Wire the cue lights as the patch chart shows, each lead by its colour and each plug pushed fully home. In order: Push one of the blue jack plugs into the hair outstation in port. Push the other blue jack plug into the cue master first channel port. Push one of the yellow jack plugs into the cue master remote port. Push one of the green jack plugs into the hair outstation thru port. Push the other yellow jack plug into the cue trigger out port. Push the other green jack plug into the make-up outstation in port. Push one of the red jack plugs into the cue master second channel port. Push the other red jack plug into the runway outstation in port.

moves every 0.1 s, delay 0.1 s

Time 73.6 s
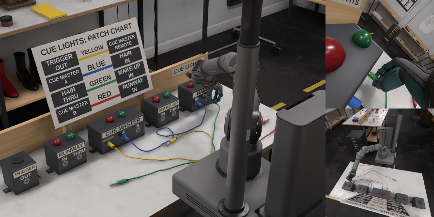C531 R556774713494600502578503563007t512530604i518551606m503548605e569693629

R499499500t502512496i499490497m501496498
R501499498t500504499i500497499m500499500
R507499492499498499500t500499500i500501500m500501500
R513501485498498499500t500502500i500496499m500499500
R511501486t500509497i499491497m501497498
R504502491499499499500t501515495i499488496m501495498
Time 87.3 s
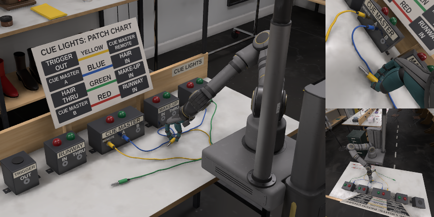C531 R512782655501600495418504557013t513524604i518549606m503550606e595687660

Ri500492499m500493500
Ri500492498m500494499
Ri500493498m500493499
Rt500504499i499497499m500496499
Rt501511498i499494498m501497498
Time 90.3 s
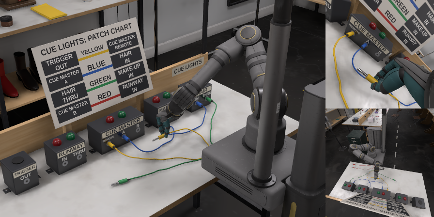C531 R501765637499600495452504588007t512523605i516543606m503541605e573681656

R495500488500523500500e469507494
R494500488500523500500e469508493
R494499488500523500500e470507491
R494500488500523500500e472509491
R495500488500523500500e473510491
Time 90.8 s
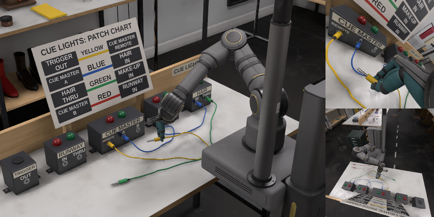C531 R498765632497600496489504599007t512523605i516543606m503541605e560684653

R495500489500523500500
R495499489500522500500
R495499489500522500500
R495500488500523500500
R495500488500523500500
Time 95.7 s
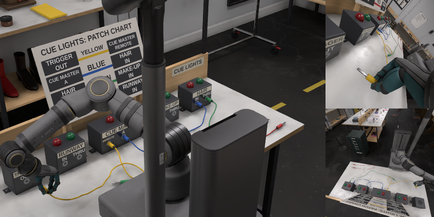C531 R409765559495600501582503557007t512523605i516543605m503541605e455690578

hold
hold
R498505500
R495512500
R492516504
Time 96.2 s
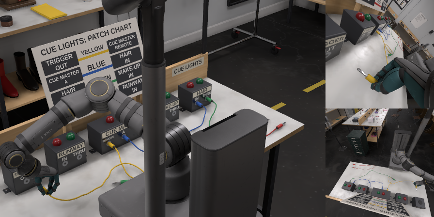C531 R408767559495600501582503557007t512523605i516543605m503541605e454691577

R490516509
R490512511
R493509510
R495505507
R498503505
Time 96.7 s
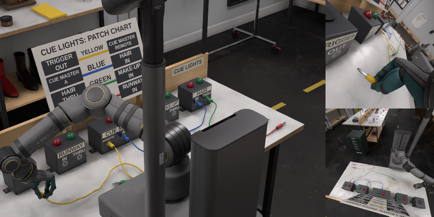C531 R405772562495600501582503557007t512523605i516543605m503541605e452695576

R499501503
hold
R500500501
hold
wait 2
R495500507501500501500
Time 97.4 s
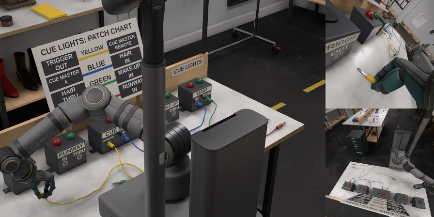C531 R404773563495600501582503557007t512523605i516543605m503541605e452695576

R489501513502499502500
R484501518502499502500
R483501520502499502500
R485500519
R487500516
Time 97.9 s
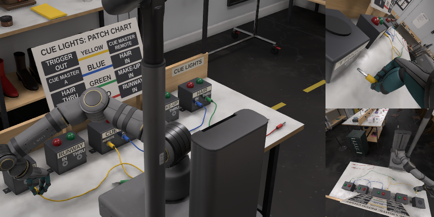C531 R398774570493600504581503558007t512523605i516543605m503541605e450697575

R489500514
R491500513
R492499512
R493499510
R495499507
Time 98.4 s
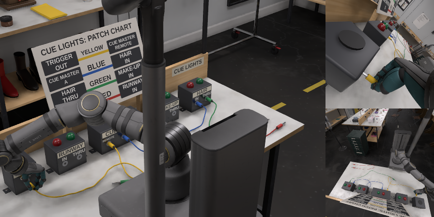C531 R394774574493600504581503558007t511523605i516543606m503541605e449700573

hold
hold
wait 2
R499499500t503518495i501488495m501496498
R499499499t502512497i501496498m500503499
R498499499t501504499i500508500m500509500
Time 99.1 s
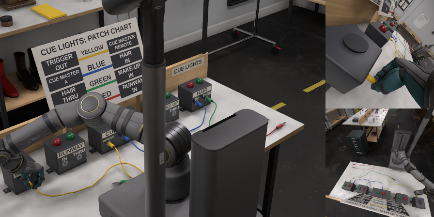C531 R393774575493600504581503558007t512523605i519543606m504542605e448700572

R498499499t500501500i499512500m500512500
R498499499t501500500i500510499m500511500
R500499497500499500500i500506499m500506500
R506500492498496499500i499501500m500502500
R511502487497492498500t500504500i499497500m500498500
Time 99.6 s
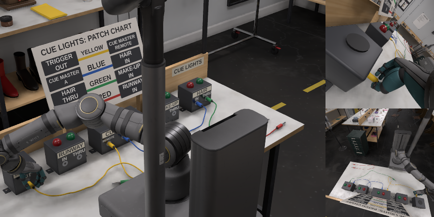C531 R392773574493600504581503559018t513524604i518555605m503555605e448700572

R509503488497493498500t500506500i500496500m500496500
R503503493i500495500m500496500
Rt500505500i500496500m500496500
Rt500504500i500495500m500496500
R500500500t500504500i500495500m500495500
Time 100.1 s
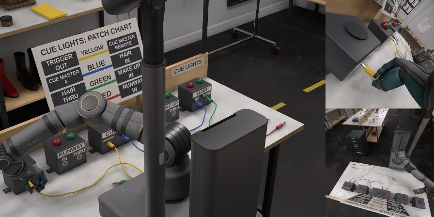C531 R394775570495600501576504564007t513531605i518550605m503551605e448699572

R500500501t500504500i500500499m500495500
R498500503t500505500i500501500m500495500
R495500506t500505500m500494500
R493499509t500506499m500493499
R492499511t500504499m500492498
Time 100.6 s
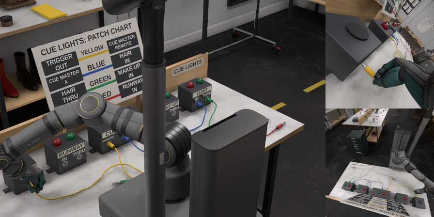C531 R393775571495600500577504564002t512534605i518551606m503547607e448700572

R491499512t501506498i500495498m501495497
R491499513t502513496i500491497m501494496
R490499515t503519493i500487495m501492495
R490500514t503519492i499487495
Rm501491496
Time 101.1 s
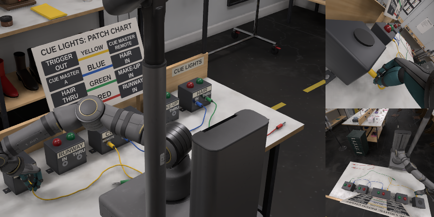C531 R391775574496600500577504564000t512537605i518550606m502546606e447702570

hold
hold
hold
R499499504t503514494i501489496m502494496
R502499500t502502498i501497498m501502498
R503498500t502488500i501506500m501510499
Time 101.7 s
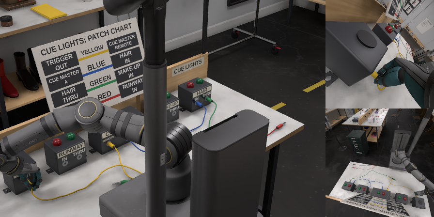C531 R391775574495600500577504564000t511537604i517550605m502546606e447702570

R502498501t501483500i501509500m501512499
Rt500483500i501509500m501511500
Rt500491500m501505500
Ri500501500
hold
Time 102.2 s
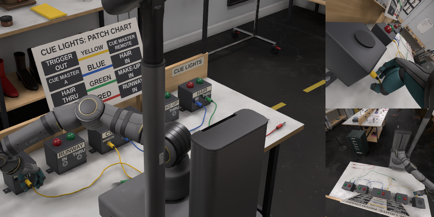C531 R391775574495600501577504564027t513520604i518559605m504559605e447701571

hold
R503491497
R507483493500499500500
R514476486500496500500
R519476481500491500500
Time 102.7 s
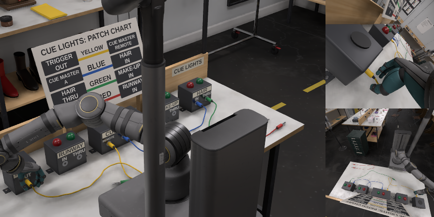C531 R393770572495600501576504565027t513520604i518559605m504559605e449697572

R519482482500486500500e513477511
R517489486500481499500e512482510
R513495491499478499500
R511497493499476499500
R510499494500476500500
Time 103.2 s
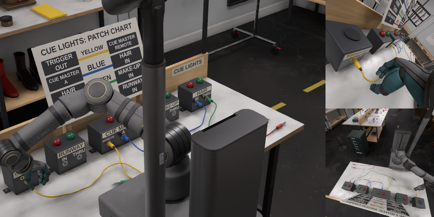C531 R399765565495600499555504584027t513520604i518559605m504559605e454689576

R510499495500476500500
R509499495500476500500
R509499495500476500500
R509500495500477500500
R509500496500477500500
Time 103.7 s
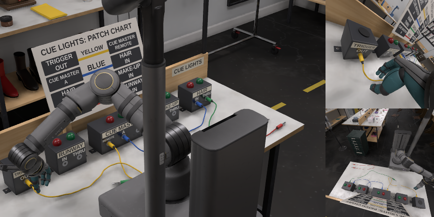C531 R403765563495600498521503598027t513520604i518559605m504559605e459683579

R509500496499477500500e513491509
R509499495499476500500e514491509
R509499495500477500500e514491508
R509499496500479500500
R507499497500483499500
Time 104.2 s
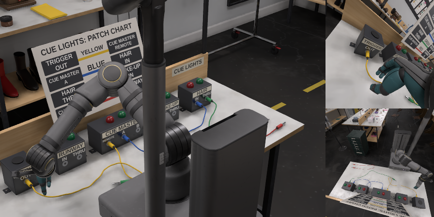C531 R407765560497600496487503599027t513520604i518559605m504559605e465678582

R505500498500488499500
R503500499500493500500
hold
hold
hold
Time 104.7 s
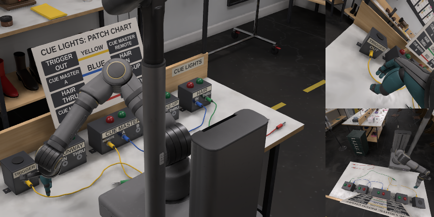C531 R408765560497600496476503597027t513520604i518559605m504559605e467677583

hold
B499494500
B496483500
B493471500
B491461500
B489452500
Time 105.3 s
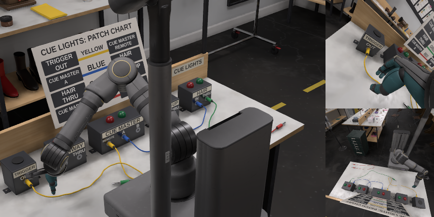C531 R416765564497600496476503597027t513520604i518559605m504559605e477677588

B487444500
B485438500
B485436500
B485436501
B486438501
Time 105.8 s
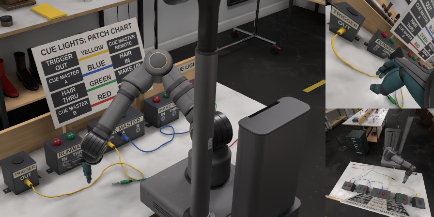C531 R445765578497600496476503597027t513520604i518559605m504559605e507677603

B486442500
B488449500
B490457500
B493468500
B495480500
